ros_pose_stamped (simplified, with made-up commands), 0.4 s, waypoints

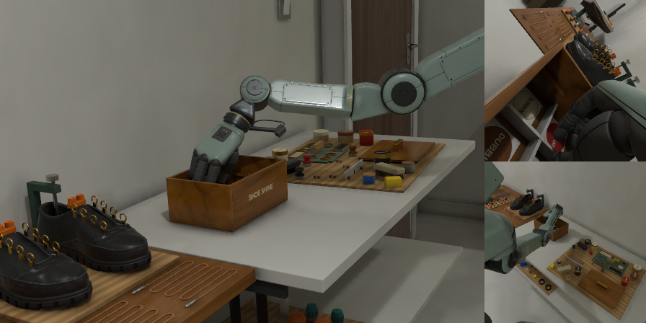R 803 380 54, 31 3 -95, 11 99 7, 13, tips 19 40 149, 31 73 150, 8 73 149, -13 48 79. Base. Camera 85 1625 481, 44 -87 -24, -90 -44 -5
pose: {position: {x: 0.8029, y: 0.3802, z: 0.0544}, orientation: {x: 0.058, y: 0.986, z: 0.024, w: 0.155}}
gripper: {position: 0.0133}
thumb: {thumb_x: 0.0191, thumb_y: 0.0402, thumb_z: 0.1486}
index: {index_x: 0.0307, index_y: 0.0725, index_z: 0.1496}
middle: {middle_x: 0.0078, middle_y: 0.0727, middle_z: 0.1495}
ring: {ring_x: -0.0133, ring_y: 0.0482, ring_z: 0.0790}
base: {forward: 0.0000, left: 0.0000, turn_left: 0.000}

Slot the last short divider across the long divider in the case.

pose: {position: {x: 0.7873, y: 0.3529, z: 0.1138}, orientation: {x: 0.108, y: 0.983, z: 0.025, w: 0.148}}
gripper: {position: 0.0132}
thumb: {thumb_x: 0.0191, thumb_y: 0.0403, thumb_z: 0.1486}
index: {index_x: 0.0312, index_y: 0.0732, index_z: 0.1498}
middle: {middle_x: 0.0078, middle_y: 0.0725, middle_z: 0.1495}
ring: {ring_x: -0.0132, ring_y: 0.0484, ring_z: 0.0797}
